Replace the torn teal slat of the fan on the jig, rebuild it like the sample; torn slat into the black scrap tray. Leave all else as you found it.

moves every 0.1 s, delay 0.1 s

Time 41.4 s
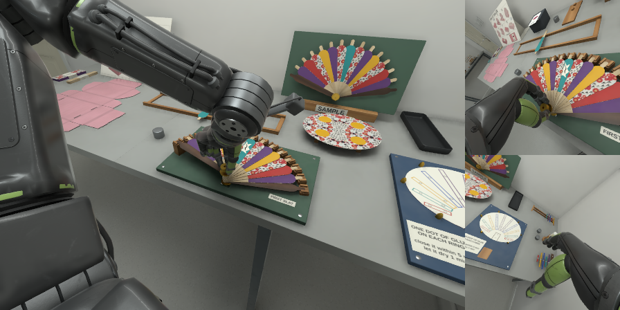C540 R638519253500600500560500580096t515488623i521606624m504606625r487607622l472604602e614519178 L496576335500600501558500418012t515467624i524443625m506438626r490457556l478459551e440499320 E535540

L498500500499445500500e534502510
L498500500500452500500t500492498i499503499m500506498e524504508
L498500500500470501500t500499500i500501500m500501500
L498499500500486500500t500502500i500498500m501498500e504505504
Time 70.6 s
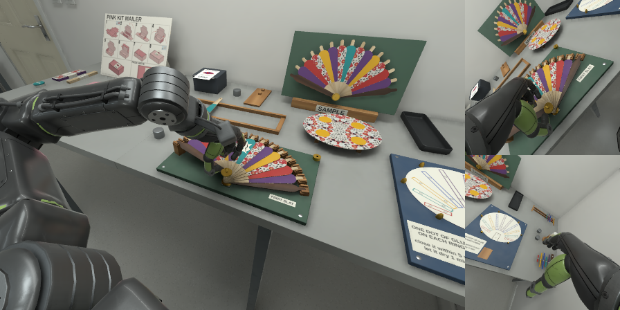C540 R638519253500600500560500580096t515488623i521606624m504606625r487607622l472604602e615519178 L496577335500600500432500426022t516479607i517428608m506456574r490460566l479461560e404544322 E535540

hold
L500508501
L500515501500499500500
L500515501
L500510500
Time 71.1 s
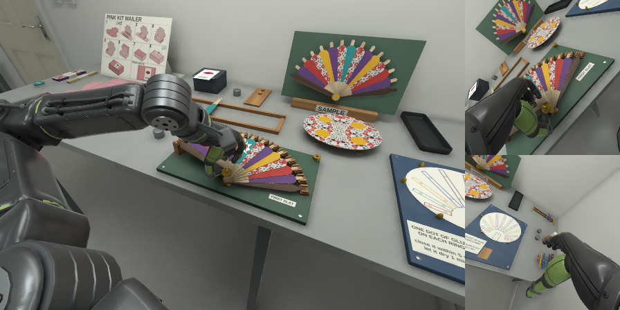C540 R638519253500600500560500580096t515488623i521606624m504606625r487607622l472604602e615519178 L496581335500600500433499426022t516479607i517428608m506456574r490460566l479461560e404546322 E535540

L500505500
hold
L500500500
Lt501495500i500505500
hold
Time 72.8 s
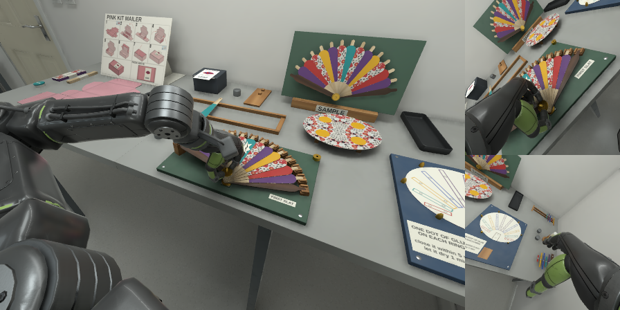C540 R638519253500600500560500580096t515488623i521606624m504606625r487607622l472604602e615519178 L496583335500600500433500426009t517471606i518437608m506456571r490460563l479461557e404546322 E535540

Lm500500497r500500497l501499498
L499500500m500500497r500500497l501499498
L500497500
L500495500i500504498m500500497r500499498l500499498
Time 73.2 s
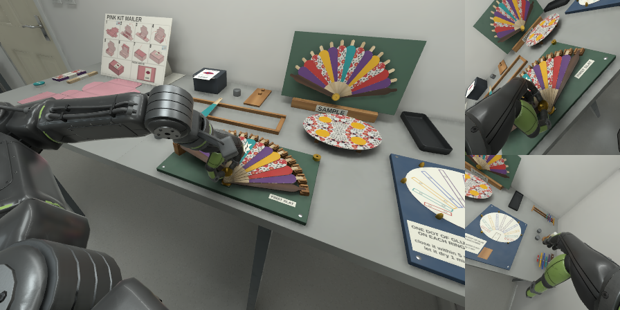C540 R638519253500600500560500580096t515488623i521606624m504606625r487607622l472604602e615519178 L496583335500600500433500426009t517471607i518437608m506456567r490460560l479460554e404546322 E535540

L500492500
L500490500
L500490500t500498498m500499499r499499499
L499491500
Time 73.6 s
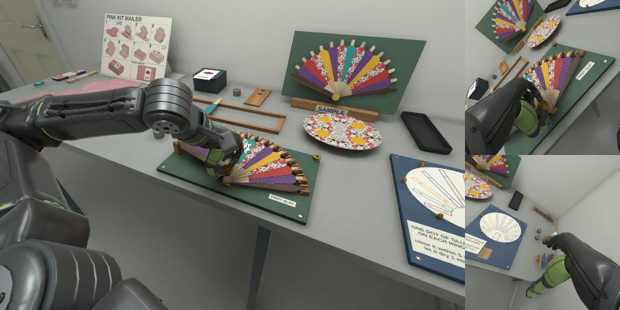C540 R638519253500600500560500580096t515488623i521606624m504606625r487607622l472604602e615519178 L496580335500600500433500426009t517471607i518438607m506456565r490459558l479459553e404545322 E535540

hold
L500498500
hold
hold
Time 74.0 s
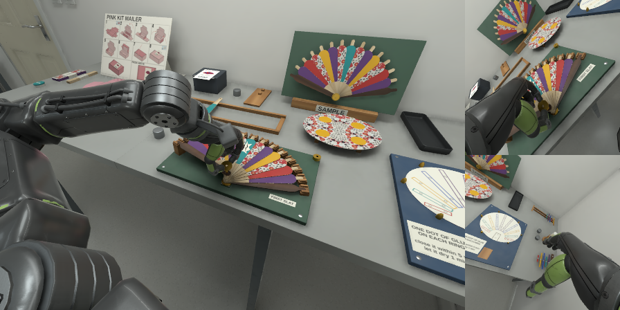C540 R638519253500600500560500580096t515488623i521606624m504606625r487607622l472604602e615519178 L496578335500600500433500426010t517471607i518438607m506455564r490459558l479459552e404545322 E535540

L507496503500496500500e508490506
L517493506500490500500e521483516
L530496511501482500500
L540501514500476500500
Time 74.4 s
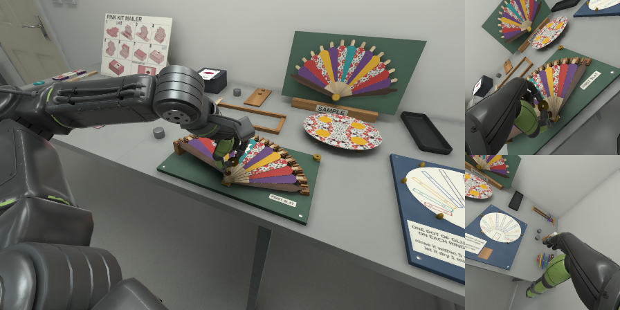C540 R638519253500600500560500580096t515488623i521606624m504606625r487607622l472604602e615519178 L503577338500600500445500417010t517471607i518438607m506455564r490459558l479459552e415539329 E535540

L547502516500473500500
L548503517500472500500
L548503516501472500500
L548502516501471500500e573487508
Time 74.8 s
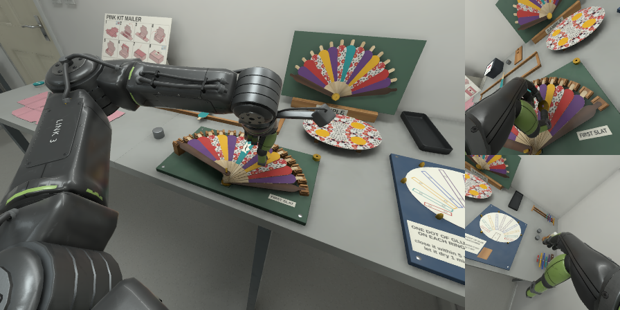C540 R638519253500600500560500580096t515488623i521606624m504606625r487607622l472604602e614519177 L524578345499600500483500401010t518471607i518438607m506455564r490459558l479459552e445531338 E535540

L548502516501471499500e572491501
L547504516501472499500e568498496
L539513513500477500500e558507494
L529521510500482500500e543513494
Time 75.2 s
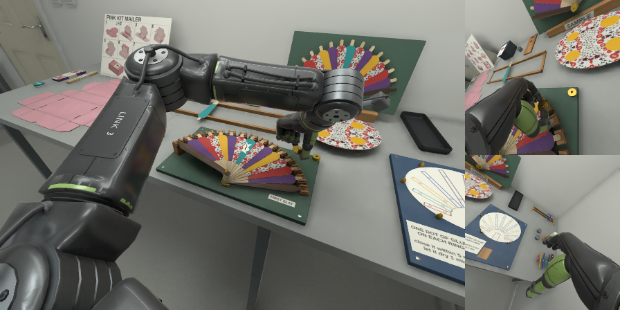C540 R638519253499600500560500580096t515488623i521606624m504606625r487607622l472604602e614520177 L544582352499600499524500403010t518471607i518438607m506455564r490459558l479459552e474530337 E535540

L515523506501490499500e524513497
L503521502e508510500
L498516500
L498511500i501503500r500499500
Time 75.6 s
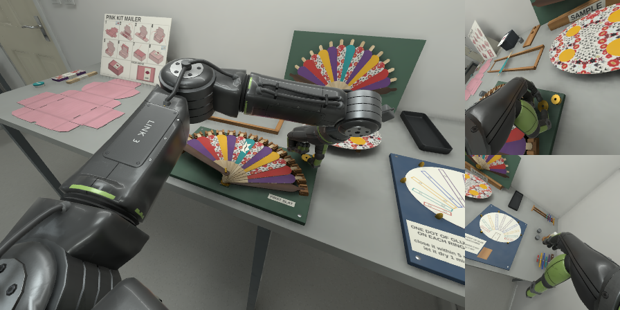C540 R638519253499600500560500580096t515488623i521606624m504606625r487607622l472604602e614519177 L548591353500600500533500405010t518471607i518438607m506455564r490459558l479459552e481534336 E535540

L499505500t500499499i500501500
Lt500501500i500499500r500501500
Lt500504501i500497499r500501500
Lt499506501i499496499
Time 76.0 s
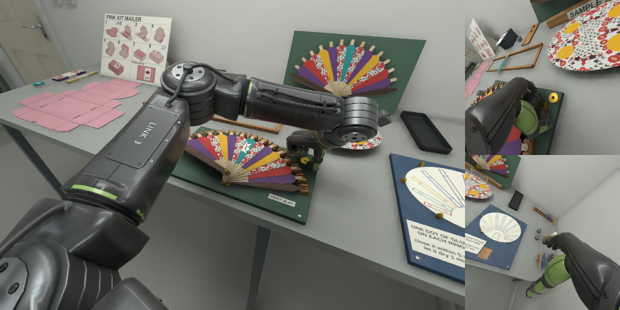C540 R638519253499600500560500580096t515488623i521606624m504606625r487607622l472604602e614519178 L548592353500600500532500405011t517472606i518436607m506455564r490459558l479459552e481535336 E535540

Lt499510502i499491500m500501504r500500503l500502502
Lt499510502m500500506r500500504l501502503
Lt499509500m500500506l501502503
Li500499500m500500506r500500502l501502503
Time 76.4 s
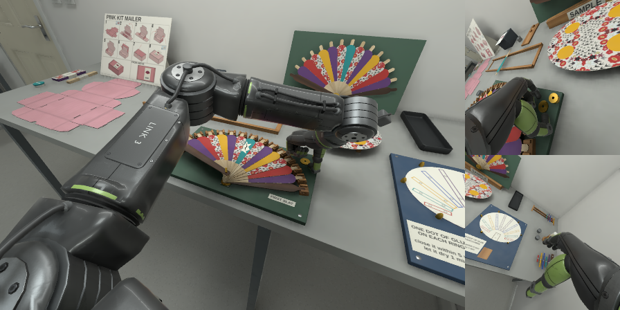C540 R638519253499600500560500580096t515488623i521606624m504606625r487607622l472604602e614519178 L548592353500600500532500405024t516480607i517428607m506456569r490460561l479461555e481535336 E535540

Lr500500502l500500502
Lt500500499m500501503r500500504l500500504
Lt500496499i500503499m500500499r500500502l500499501
Lm500500497r500499498l500499498
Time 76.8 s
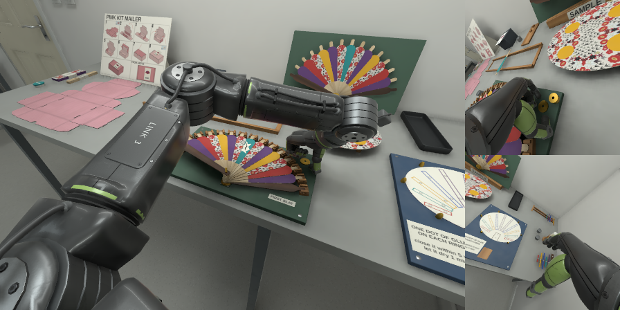C540 R638519253499600500560500580096t515488623i521606624m504606625r487607622l472604602e614519178 L548592353500600500532500405024t516481606i517428607m506457573r490460565l479461559e481535336 E535540

L499498499r500500497l501500497
L499488500t501497500i500502500m500500497r500500497l501499497
L497477500i500502500m500500497r500500497l501499498
L488469499500504500500t501497500i500503500m500500497l500499498
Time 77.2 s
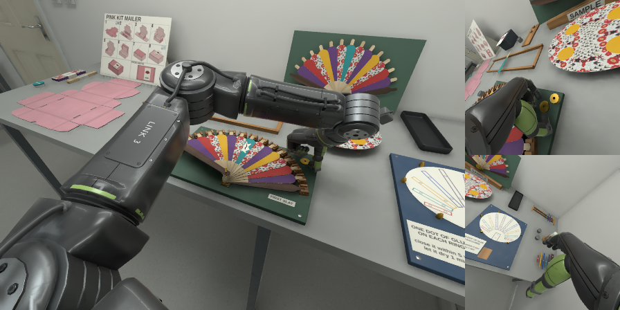C540 R638519253499600500560501580096t515488623i521606624m504606625r487607622l472604602e614519177 L548587353500600500532500405018t517477606i517431606m506456569r490459561l479460555e480533336 E535540

L478467498500510499500t500500501i500500501m500500505r500500505l500501505
L464477498501516499500t500497500i500502500m500500504r500500504l500501504
L452490497501521500500t500499500i499498501m500500506r500500505l500501505e437496506
L447497496501523500500t500499500e429502502
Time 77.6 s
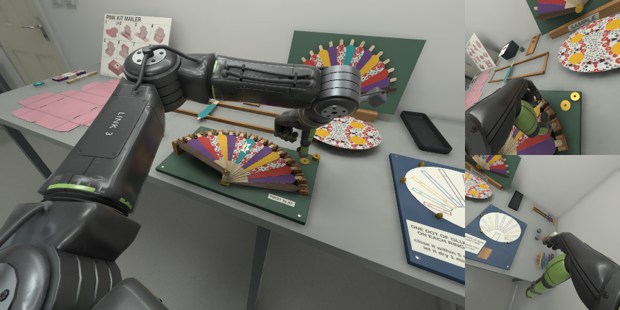C540 R638519253499600500560500580096t515488623i521606624m504606625r487607622l472604602e614519177 L534578353501600501510501401015t517475606i517433607m506456573r490459564l479461559e460529339 E535540

L447499496501523499500e426509496
L448500496501524500500i500499500e425514489
L448500496500524500500e425519481
L448499496501523500500e426524473
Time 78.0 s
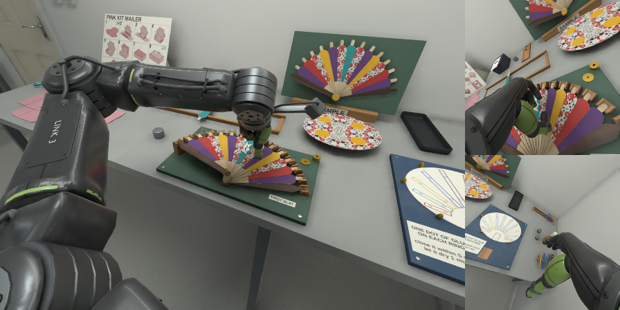C540 R638519253499600500560501580096t515488623i521606624m504606625r487607622l472604602e615520177 L511579351502600502474503403016t517475606i517431607m506456575r490459566l479461560e427535334 E535540

L447499496501523500500e430527464
L448500496501523500500
L451500496501522500500
L461499497501518500500
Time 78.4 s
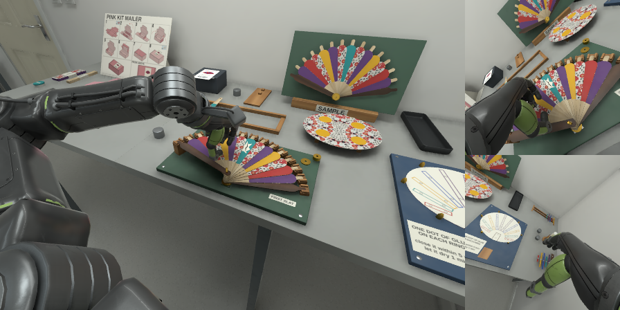C540 R638519253499600500560500580096t515488623i521606624m504606625r487607622l472604602e615519178 L490578350504600504443505418016t517475606i517430607m506456575r490459566l479461560e400547317 E535540

L472499499501513501500
L484500500501507501500
L493500500500503501500
hold
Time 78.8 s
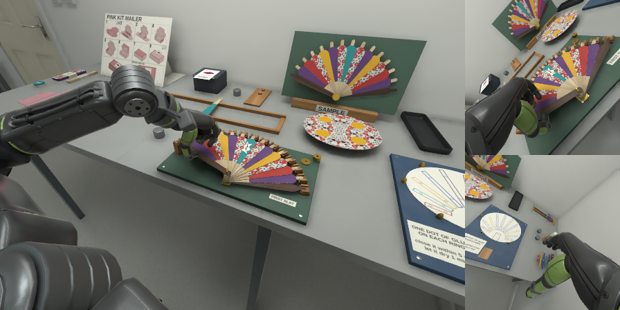C540 R638519253500600500560500580096t515488623i521606624m504606625r487607622l472604602e615519178 L481579349504600504433506426016t517475606i517430607m506456575r490459566l479461560e393553309 E535540

hold
hold
L499505500
L499511500500501500500
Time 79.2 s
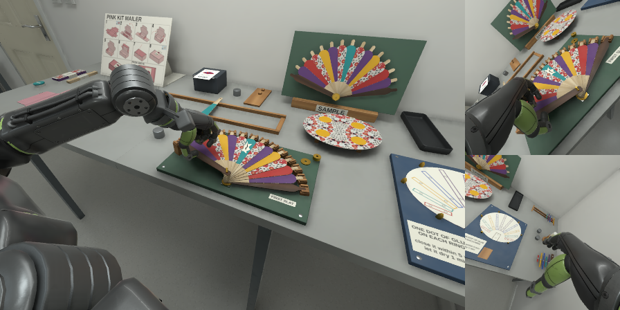C540 R638519253500600500560500580096t515488623i521606624m504606625r487607622l472604602e615519178 L481579350503600504433505426016t517475606i517430607m506456575r490459566l479461560e392553309 E535540

L500512500
L500509500
L500504500
hold
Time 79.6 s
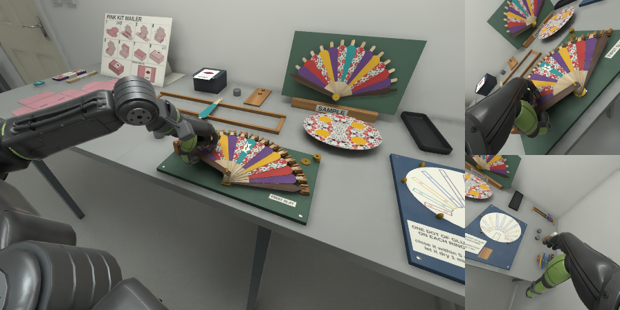C540 R638519253500600500560500580096t515488623i521606624m504606625r487607622l472604602e615519178 L481583350503600504432505427016t517475606i517430607m506456575r490459566l479461560e392553308 E535540

hold
Lt501495500i501505500
hold
hold
Li500505500
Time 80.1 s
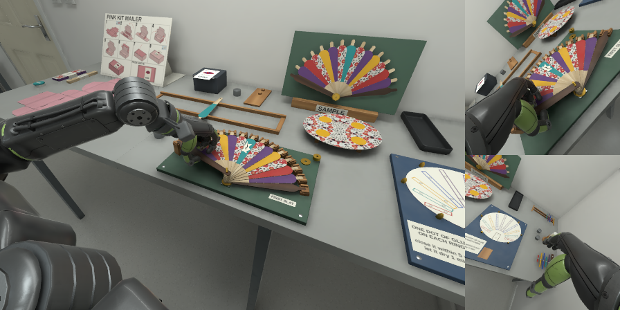C540 R638519253500600500560500580096t515488623i521606624m504606625r487607622l472604602e615519178 L481583350503600504432505427010t517471606i518435607m506456575r490459566l479461560e392553308 E535540

hold
Lt500503500i500504500
Lt499504500i500505500
hold
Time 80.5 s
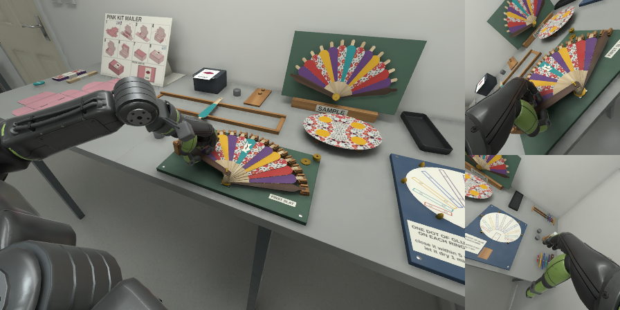C540 R638519253500600500560500580096t515488623i521606624m504606625r487607622l472604602e615519178 L481583350503600504432505427009t517472606i518439608m506456575r490459566l479461560e392553308 E535540

Lt500502500i501505500
Lt500499500i500501500
Lt500498499i500501499m500500498r500500499l500500499
Lt500498500m500500497r500500498l500500498
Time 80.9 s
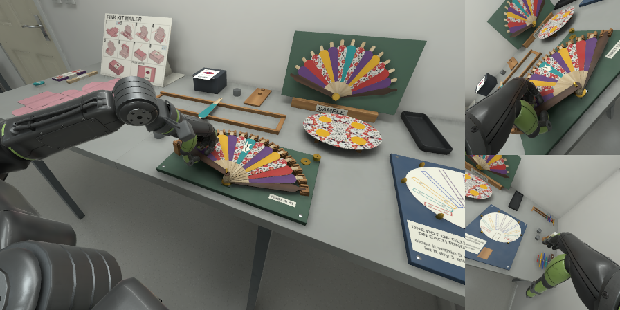C540 R638519253500600500560500580096t515488623i521606624m504606625r487607622l472604602e615519178 L481583350503600504432505427009t517473606i518442608m506456574r490459566l479461560e392553308 E535540

Lt500498499i500502499m500500497r500500497l501500497
Lt500498500m500500497r500500497
Ll500499498
Lm500500498
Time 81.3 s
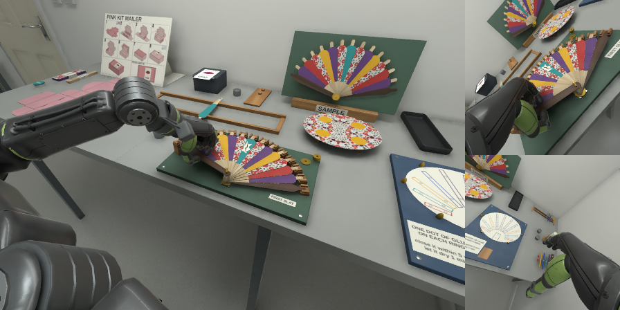C540 R638519253500600500560500580096t515488623i521606624m504606625r487607622l472604602e615519178 L481583350503600504432505427008t517472606i518441608m506456571r490459563l479461557e392553308 E535540

hold
hold
L500498500500501500500
L500495500500502500500
L500489500500502500500
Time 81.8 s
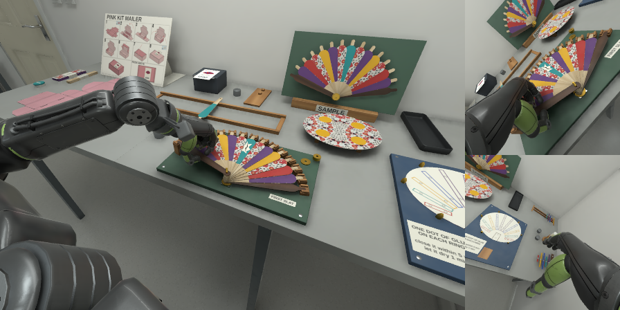C540 R638519253500600500560500580096t515488623i521606624m504606625r487607622l472604602e615519178 L481583349503600504431505427008t517471607i518441608m506456569r490459562l478460556e392553308 E535540

L501484499500502500500
L501482499500502500500
L500484500
L500490500
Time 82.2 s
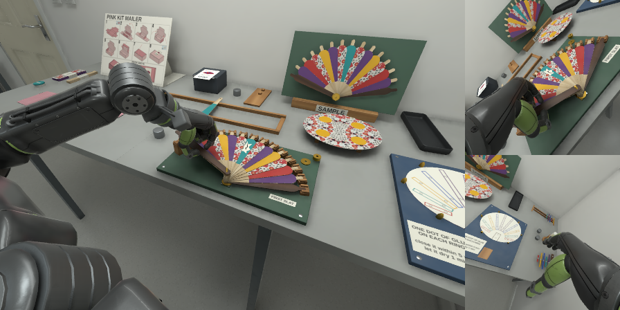C540 R638519253500600500560500580096t515488623i521606624m504606625r487607622l472604602e615519178 L481577349503600504429505429008t517471607i518441608m506456569r490459562l478460556e393552309 E535540

L500496500
hold
hold
L500498499
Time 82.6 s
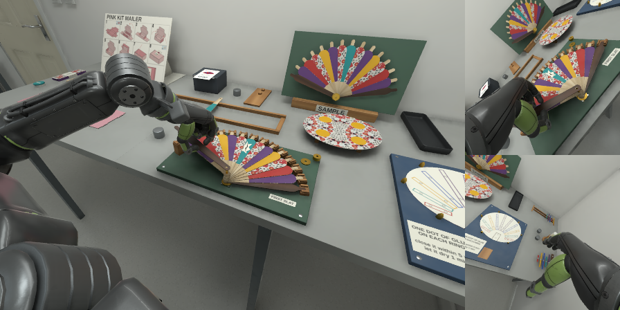C540 R638519253500600500560500580096t515488623i521606624m504606625r487607622l472604602e615519178 L481575349503600504429505429008t517471607i518441608m506456569r490459562l478460556e393552310 E535540

L499496498
L499495498
L499495499
hold
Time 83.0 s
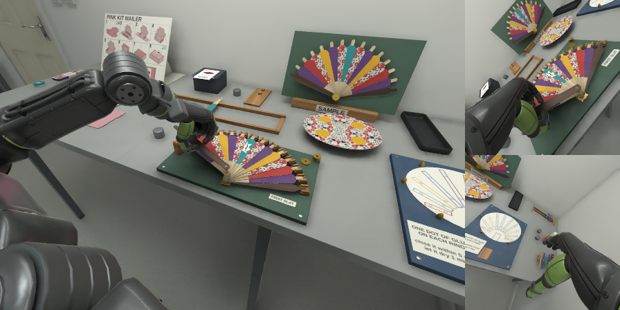C540 R638519253500600500560500580096t515488623i521606624m504606625r487607622l472604602e615519178 L481573349503600504429505429008t517471607i518441608m506456569r490459562l478460556e393552310 E535540

hold
L500499500
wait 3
L502497502
L503495503
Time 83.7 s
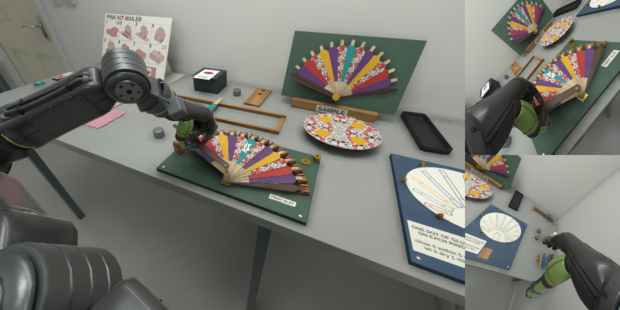C540 R638519253500600500560500580096t515488623i521606624m504606625r487607622l472604602e615519178 L481573349503600504429505429008t517471607i518441608m506456569r490459562l478460556e393551310 E535540

L502495502
L501495501
hold
hold
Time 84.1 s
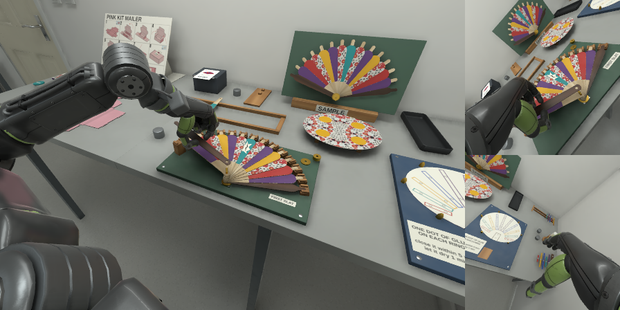C540 R638519253500600500560500580096t515488623i521606624m504606625r487607622l472604602e615519178 L482571350503600504429505429008t517471607i518441608m506456569r490459562l478460556e394551312 E535540

hold
L509501494500498500500
L520502486500495500500
L531503479500493501500
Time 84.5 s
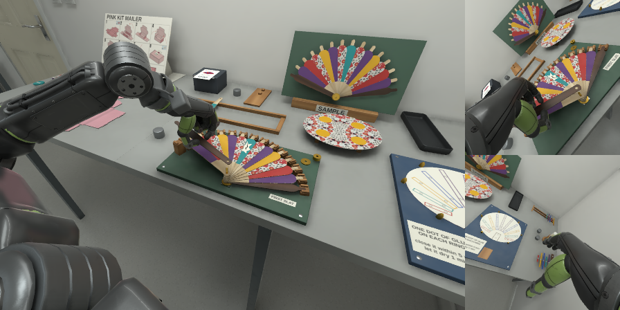C540 R638519253500600500560500580096t515488623i521606624m504606625r487607622l472604602e615519178 L484571348503600504431505428008t517471607i518441608m506456569r490459562l478460556e397549314 E535540

L538504474500491501500e529477529
L543504472501490501500e541470534
L544504470501489500500e551466534
L544505469500489500500
